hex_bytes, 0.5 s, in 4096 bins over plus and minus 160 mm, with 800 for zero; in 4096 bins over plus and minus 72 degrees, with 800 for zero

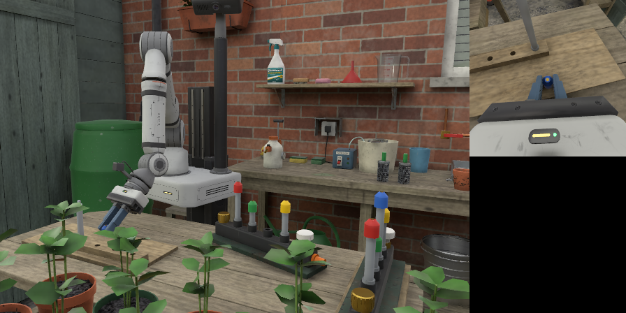R -342 344 981, -46 67 -59, -80 -1 60, 20. Camera 373, 0 15 99, 100 -1 0

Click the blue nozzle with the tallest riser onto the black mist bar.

B677CB6897F5800809FFF
